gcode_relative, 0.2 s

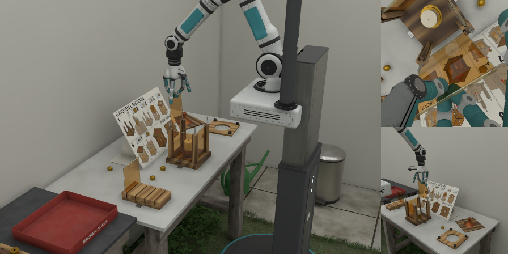R 513 33 325, 0 0 -100, 100 -1 0, 1, tips 0 -7 146, 90 -29 145, 6 8 148, -6 8 148, -89 -29 145. Base. Camera -481 1839 1073, 41 -82 -41, -89 -45 -1

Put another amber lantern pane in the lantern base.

G91 G1 X0.6 Y1.0 Z-3.8 A0.4 B0.3 C0.0 S0.0
